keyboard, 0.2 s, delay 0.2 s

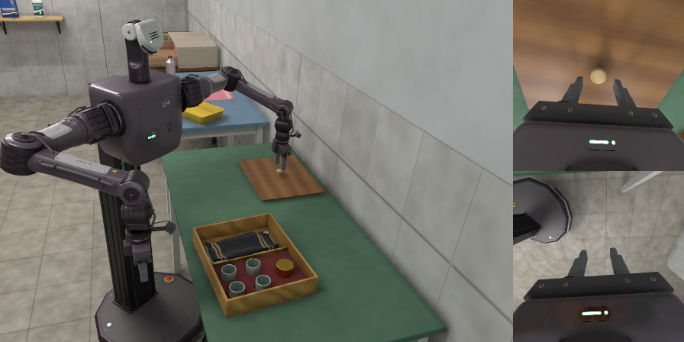R -291 864 950, 0 100 0, 34 0 -94, 43. L 157 954 1824, 0 100 0, 38 0 -93, 57. Base. Camera 1027, 2 48 88, 100 -5 0

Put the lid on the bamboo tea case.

L> f12 x40
